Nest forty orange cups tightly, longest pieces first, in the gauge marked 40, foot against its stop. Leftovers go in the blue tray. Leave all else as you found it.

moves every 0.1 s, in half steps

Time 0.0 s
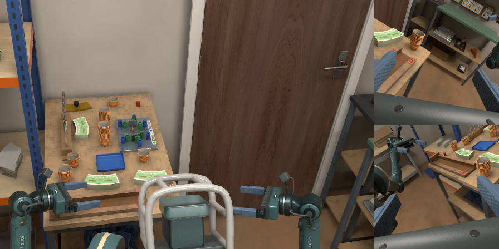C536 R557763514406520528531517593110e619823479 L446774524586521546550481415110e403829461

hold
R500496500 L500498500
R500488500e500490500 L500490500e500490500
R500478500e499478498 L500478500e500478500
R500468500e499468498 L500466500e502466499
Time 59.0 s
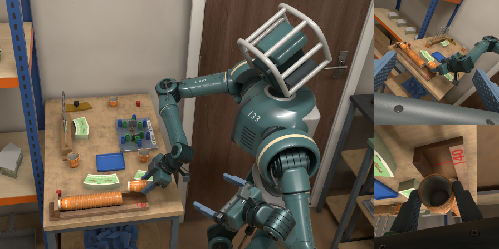C536 R484804562442581505514516402046e499745632 L532723483429521568565481574110e605777461

R496532493518480508500
R493528495515484506500
R494522497511488503500
R496512498
hold
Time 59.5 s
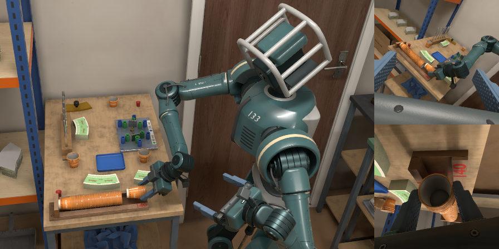C536 R482809561438578507524526406046e499745628 L532723483429521568565481574110e605777461

R500500500
hold
R498502501
R496512500
R492524498
R480524493498502501500
R466516489
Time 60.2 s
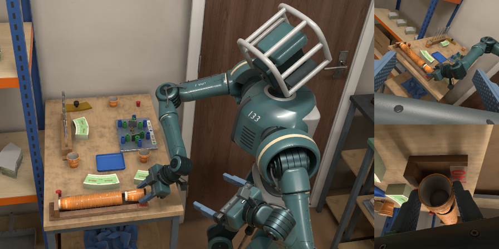C536 R480813561438578507523526406046e500747627 L532723483429521568565481574110e605777461

R458508491
R458504491500500500509
R463500491
R470498492500500500509
R478498494
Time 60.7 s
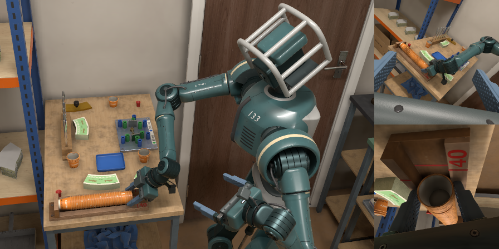C536 R470814558438578507522526406048e500746625 L532723483429521568565481574110e605777461

R484500495
R492500498498500501509
R493498499498500501500
hold
hold
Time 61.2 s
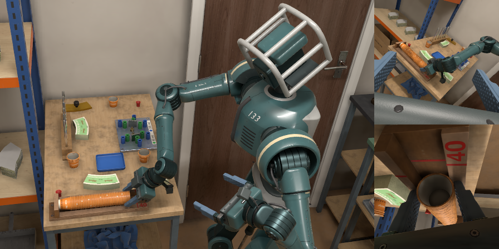C536 R469814558438578507523526406049e500746625 L532723483429521568565481573110e605777461

R496500500501500502511
hold
hold
hold
R503498501
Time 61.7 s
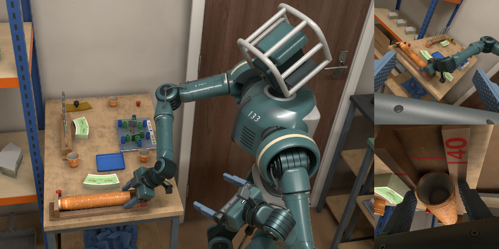C536 R468814558438578507522526406060e500746624 L532723483429521568565481573110e605777461

R511484499
R518468499497502499500
R518470499493508495500
R512482500485516490500
R505492502480522486500
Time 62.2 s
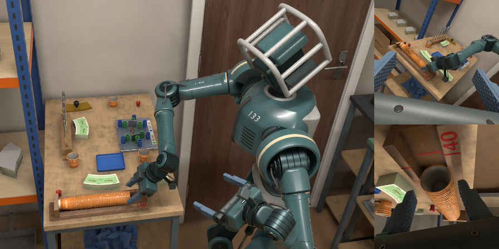C536 R472808558442581506516518403060e499744626 L532723483429521568565481573110e605777461

R502494503478524485500
R499496503478526485500e505516520
R498496504478526485500
R494496506479528487500
R494496506479528487500
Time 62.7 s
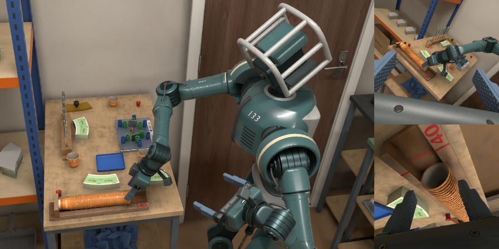C536 R471807559455589501492497400060e500747632 L532723483429521568565481574110e605777461

R491496505478526485500
R490494506476526486500
R490494506477528488500
R490494506479528487500
R487494505479528487500
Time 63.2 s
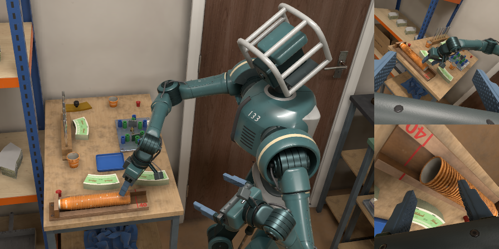C536 R468805560466594492466480408060e501750637 L532723483429521568565481573110e605777461

R486496508479528487500
R484496509479528487500
R483494507478528489500
R483494507478528489500
R482494508480528489500
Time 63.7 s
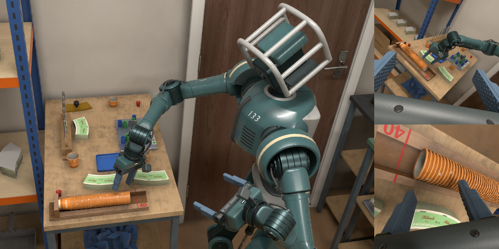C536 R464804562474595481441469426060e503752642 L532723483429521568565481573110e605777461

R479492512480530489500
R480492509478530489500
R479494512478530489500
R477494513480528489500
R477494516480528489500
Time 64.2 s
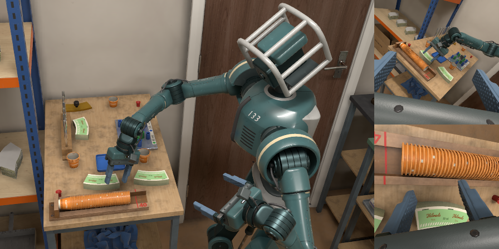C536 R458802565477593470420465451060e505754647 L532723483429521568565481573110e605777461

R475494517479530491500
R475494517479530491500
R474494519479530491500
R472494520479530491500
R470492524479532491500
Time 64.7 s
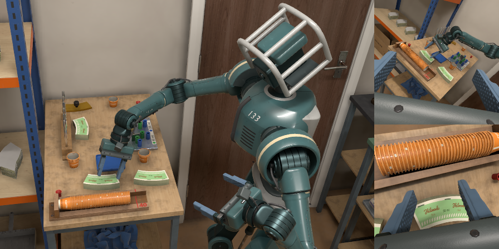C536 R450800570475588459408466482060e507757653 L532723483429521568565481573110e605777461

R471494526480530493500
R470494528480530493500
R468494532478530494500
R466494533478530494500
R466494538478530494500
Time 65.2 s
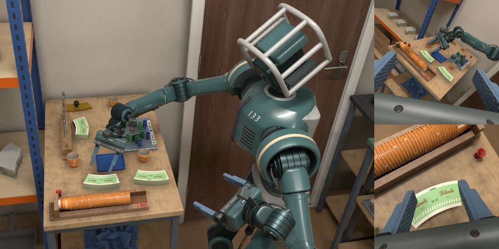C536 R442798579468581451405472515060e511759659 L532723483429521568565481573110e605777461

R465494540479532496500
R463494544479532496500
R464496546477530497500
R461496549477530499500
R459496553477530499500
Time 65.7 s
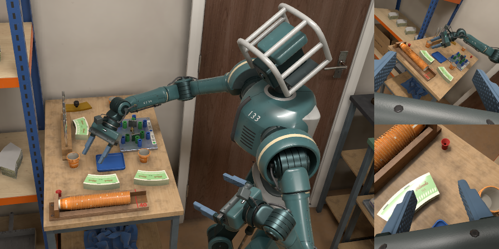C536 R432797591456571445413481546060e516761665 L532723483429521568565481573110e605777461

R458496556477528499500
R459498558475528500500
R457500559474526503500
R458500556473524506500
R464502546474520508500
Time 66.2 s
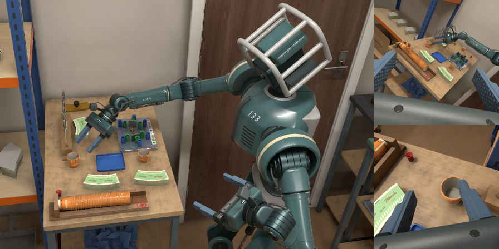C536 R420796606441557442427494568060e520764669 L532723483429521568565481573110e605777461

R470504533476516507500
R478506517481512506500
R488508507487508505500
hold
hold
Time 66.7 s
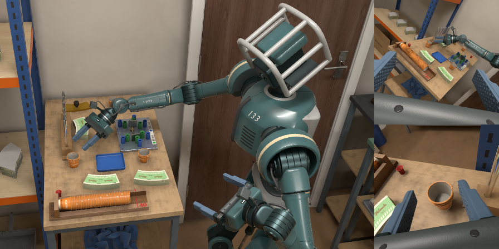C536 R417798610434547441433500574060e523768668 L532723483429521568565481573110e605777461

hold
R494512494
R487526489
R484538484
R483542482
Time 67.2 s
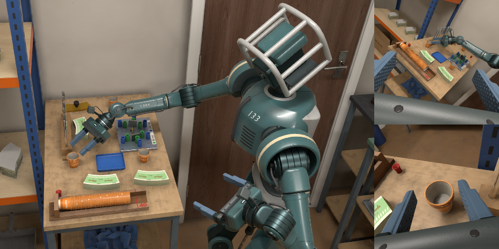C536 R414803608435547441433500574060e521770664 L532723483429521568565481574110e605777461

R484540484
R488536486
R491526492
R494518494
R496508498
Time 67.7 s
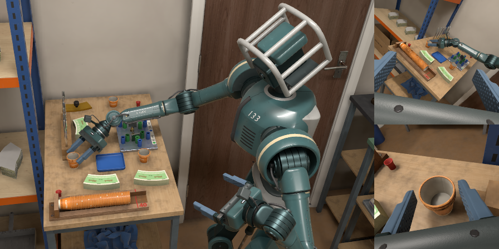C536 R411811605434547441433500574060e519772656 L532723483429521568565481574110e605777461

hold
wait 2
R500500500500500500497
hold
hold
R500500500500500500497
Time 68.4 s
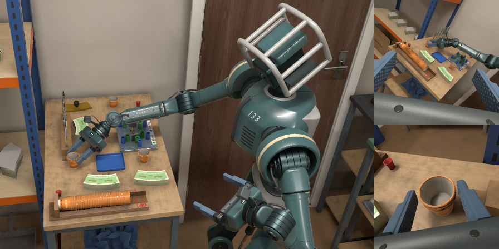C536 R411811605434547441433500574057e518772656 L532723483429521568565481573110e605777461

hold
R500500500500500500497
hold
R500500500500500500497
hold
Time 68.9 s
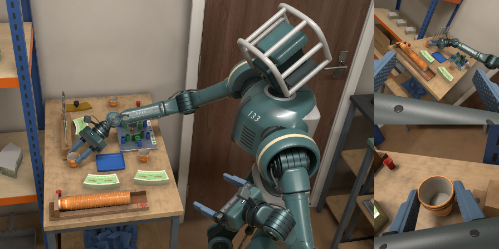C536 R411811605434547441433500574048e518772656 L532723483429521568565481573110e605777461

hold
hold
R500500500500500500497
R500500500500500500496
R500500500500500500509
R500500500500500500497
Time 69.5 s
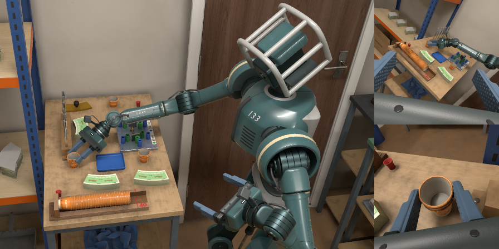C536 R411811605434547441433500574046e518772656 L532723483429521568565481573110e605777461

hold
hold
R500500500500500500496
R500500500500500500509
R500500500500500500497
R500500500500500500496
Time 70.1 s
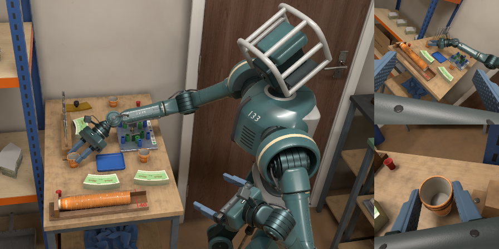C536 R411811605434547441433500574044e518772656 L532723483429521568565481573110e605777461

R500500500500500500509
hold
R500500500500500500497
R500500500500500500509
R500500500500500500509
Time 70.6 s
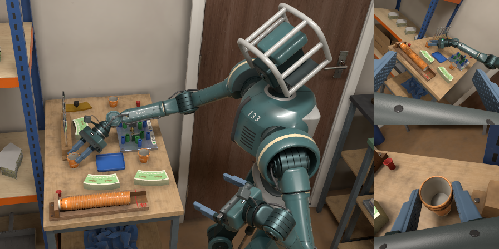C536 R411811605434547441433500574043e518772656 L532723483429521568565481573110e605777461

R500498500
R500486500500498500500
R502474499503496501500
R506468499512488505500
R513472495518480508500
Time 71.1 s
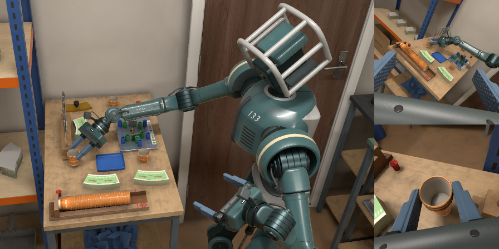C536 R412806605437549440429494570044e518770658 L532723483429521568565481573110e605777461

R520476491523476508500
R525476488525474507500
R532478484526472509500
R537480484524472510500
R539482483524472510500e504492519
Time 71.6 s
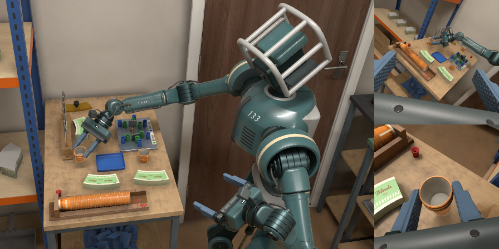C536 R420800601447558438416474547044e518766664 L532723483429521568565481573110e605777461

R539484483526474509500e502492515
R541486479526474509500
R542488481526474509500
R544490480526472509500
R544490480526472509500
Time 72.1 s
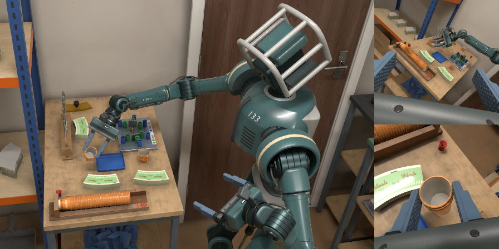C536 R431796595457568441411459518044e518763668 L532723483429521568565481573110e605778461

R545490479526472509500
R545492479525474507500
R545492479526474509500
R545494479526472509500
R545494479524472510500
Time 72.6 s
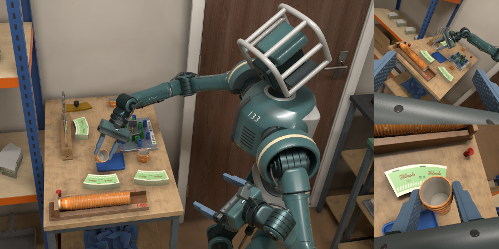C536 R444794590465578449414451485044e517759670 L532723483429521568565481573110e605778461

R544494477523472508500
R547498478526474509500
R546496476526474509500
R544498477526474509500
R543498478526472509500
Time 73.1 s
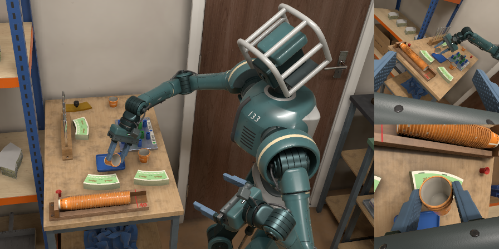C536 R456794584469586459426451454044e514756668 L532723483429521568565481573110e605778461

R544500480526472509500
R545500479526472509500
R543500478526474509500
R543500478526474509500
R541502479525474507500
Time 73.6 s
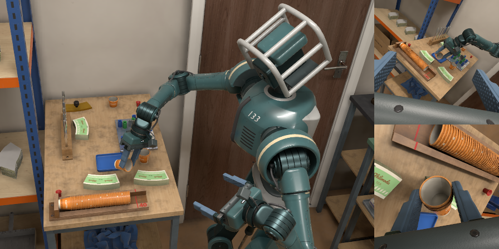C536 R468794578470591473445460427044e510753663 L532723483429521568565481573110e605778461

R539504480526474509500
R538506478526474509500
R538506478526474509500
R538506478526472509500
R535506480526472509500
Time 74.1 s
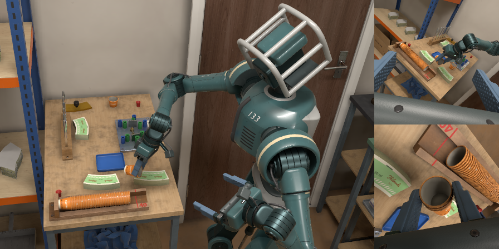C536 R478795573467593487469476408044e506751655 L532723483429521568565481573110e605778461

R532508480526474509500
R532510480526474509500
R529512479526474509500
R526516481526474509500
R521518481526474509500
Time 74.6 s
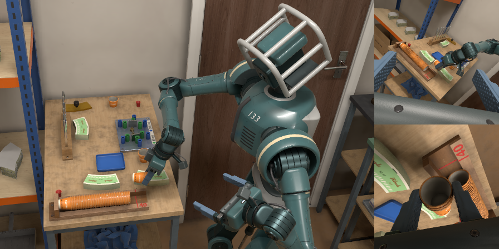C536 R486799567461592500494497400044e502750643 L532723483429521568565481574110e605778461

R520520482526474509500
R516522484526474509500
R510526485526472509500
R502530487523476508500
R497530490520480507500
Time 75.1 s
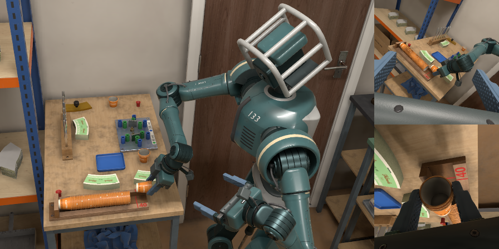C536 R489806563452587510516520403044e500749632 L532723483429521568565481574110e605777461

R493526492515484506500
R493522495511488503500
R495512498505494502500
R497504499
hold
hold
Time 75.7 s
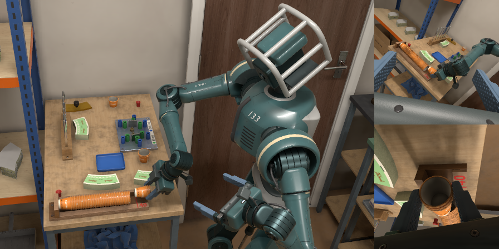C536 R487810562449585512523527406044e501749628 L532723483429521568565481573110e605778461

R497512499
R492522498498498501500
R481524495498496501500
R468518493e503508501
R463510491e502506496
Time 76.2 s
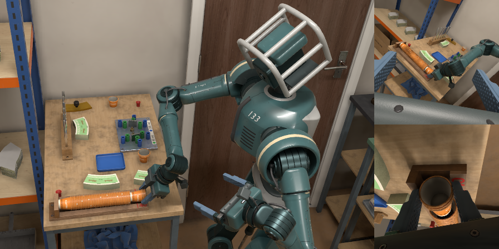C536 R482814561449585511524526406044e501751628 L532723483429521568565481574110e605778461

R463502491
R468500493499500503509
R474500494499500503509
R481500495500500500509
R486498496500500500509
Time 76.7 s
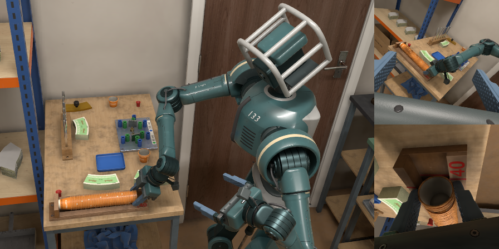C536 R475815559448585511524526406047e501750627 L532723483429521568565481574110e605777461

R492500498500500500509
R497500499500498500509
hold
R500500500500500500509
R500500500500500500512
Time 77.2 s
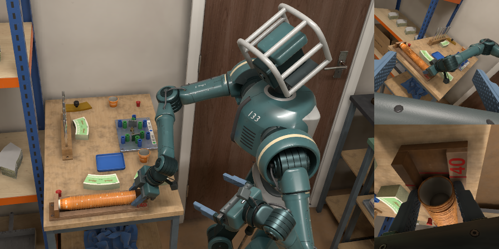C536 R475815559448585510524526407052e501750626 L532723483429521568565481573110e605777461

hold
hold
hold
R503500498
R510484497
R516468496497502499500
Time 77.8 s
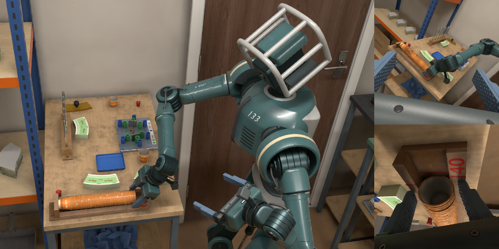C536 R475813559448585510525526407060e501749626 L532723483429521568565481573110e605778461

R515464498493510499500
R512476500486518496500
R506484503480526497500
R506488506477528497500
R505488509477530497500
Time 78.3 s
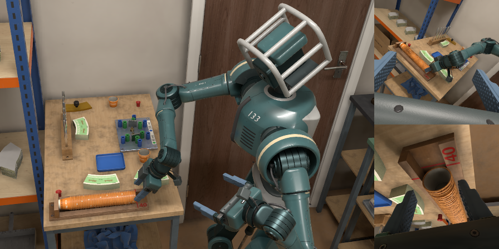C536 R478807559452587507508512401060e500749630 L532723483429521568565481573110e605777461

R502488512477530497500
R500490512477530497500
R499490514477530497500
R497490515477530497500e509518527
R496490518480532497500
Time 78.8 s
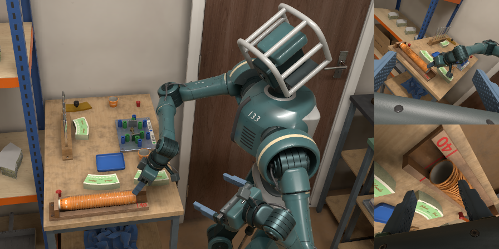C536 R478803563456590501480492402060e502752637 L532723483429521568565481573110e605778461

R495490519480532497500
R495490519478532498500
R494490522478530498500
R494492522480530497500
R492492523480532497500
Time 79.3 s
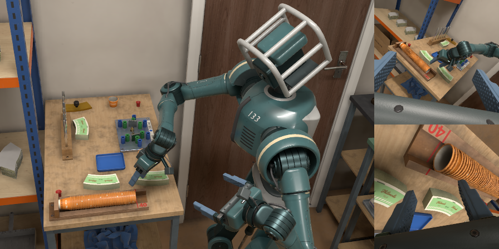C536 R477801568458591497453475415060e504755645 L532723483429521568565481573110e605778461

R490490524481532499500
R491490526481532499500
R490490527481534499500
R490492527481534499500
R489492529481532499500
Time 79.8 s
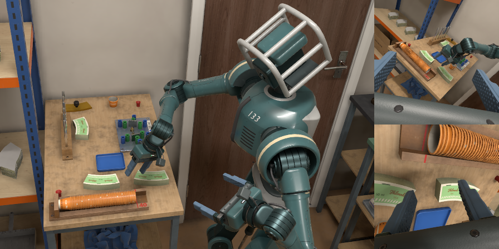C536 R474798575458591493430463439060e507757652 L532723483429521568565481573110e605778461

R487492530483532498500
R488492532483534498500
R488490532484534500500
R487490535484534500500
R487492535484534500500
